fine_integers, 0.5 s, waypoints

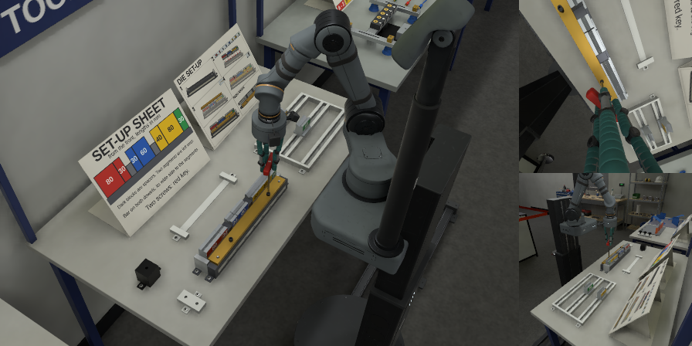R 385 7 1052, 0 1 -100, 96 27 1, 27. Base. Camera -223 1033 2295, 36 -58 -73, -85 -53 0
38512,703,105192,-19004,-24986,-149,2672,0,0,0

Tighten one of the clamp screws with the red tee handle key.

38105,1021,105165,-4027,-31160,-76,1703,3,-1,0
